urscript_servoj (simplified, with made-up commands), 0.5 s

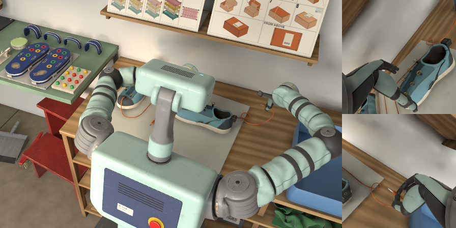R joints 107 66 -96 86 97 -49 69, 674 -207 177, 0 24 -97, 100 -3 0, 0, tips 15 32 90, 16 46 92, 5 37 53. L joints 88 47 -63 98 82 -98 98, 608 84 161, -1 0 -100, -100 2 1, 81, tips 13 10 103, 18 -89 104, 3 -90 105. Torso joints 166. Base. Camera -447 -247 1123, 66 28 -70, 43 -90 5
right: servoj([1.8631, 1.1445, -1.6786, 1.4925, 1.6907, -0.8465, 1.2122])
right: rq_move(255)
right: set_thumb([0.015, 0.032, 0.090])
right: set_index([0.016, 0.046, 0.092])
right: set_middle([0.005, 0.037, 0.053])
left: servoj([1.5445, 0.8164, -1.0967, 1.7072, 1.4348, -1.7077, 1.7107])
left: rq_move(0)
left: set_thumb([0.013, 0.010, 0.103])
left: set_index([0.018, -0.089, 0.104])
left: set_middle([0.003, -0.090, 0.105])
set_torso([0.166])
set_base([0.000, 0.000, 0.0000])

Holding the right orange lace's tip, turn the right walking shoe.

right: servoj([1.8633, 1.1451, -1.6784, 1.4934, 1.6910, -0.8465, 1.2123])
right: set_thumb([0.017, 0.045, 0.083])
right: set_index([0.019, 0.032, 0.080])
left: servoj([1.5599, 0.6179, -1.1235, 1.4601, 1.3252, -1.6279, 1.6428])
set_base([0.000, 0.000, -0.0001])
